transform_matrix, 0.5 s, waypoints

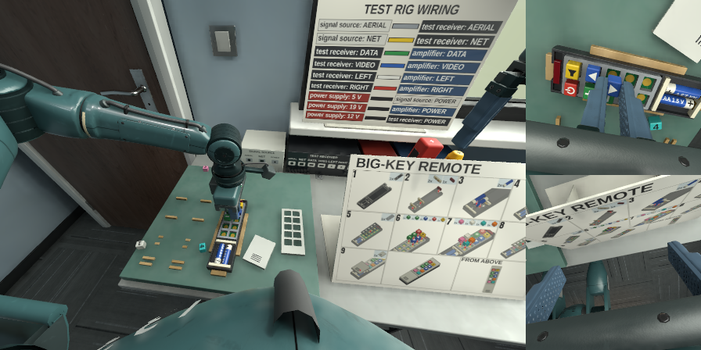R 379 -307 346, 1 1 -100, 0 -100 -1, 110. L 400 117 84, 0 0 -100, -100 0 0, 14. Base. Camera 111 10 495, 72 9 -68, 12 -99 0
right matrix: 1.000 0.000 0.007 0.379 0.000 -1.000 0.008 -0.307 0.007 -0.009 -1.000 0.346; gripper: 0.110
left matrix: -0.002 -1.000 -0.002 0.400 -1.000 0.002 0.005 0.117 -0.005 0.002 -1.000 0.084; gripper: 0.014
base: 0.000 0.000 0.000

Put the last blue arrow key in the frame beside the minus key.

right matrix: 1.000 0.000 0.007 0.379 0.000 -1.000 0.009 -0.307 0.007 -0.009 -1.000 0.346
left matrix: -0.002 -1.000 0.007 0.401 -1.000 0.002 0.006 0.117 -0.006 -0.007 -1.000 0.075; gripper: 0.009
